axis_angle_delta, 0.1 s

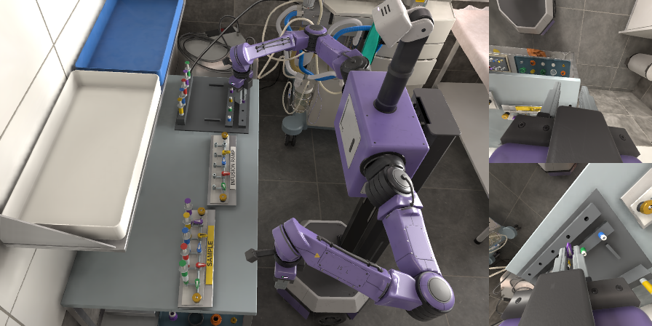R 472 -346 84, 0 0 -100, 60 80 0, 14. L 360 440 162, 0 0 -100, 12 99 0, 38. Camera 496 864 1159, -3 -63 -78, -100 0 4

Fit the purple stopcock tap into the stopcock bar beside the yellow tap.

right position: 1.0 3.8 0.1; rotation: 0.00 0.00 -1.00 26.5; gripper: 1.1
left position: 0.0 0.0 0.0
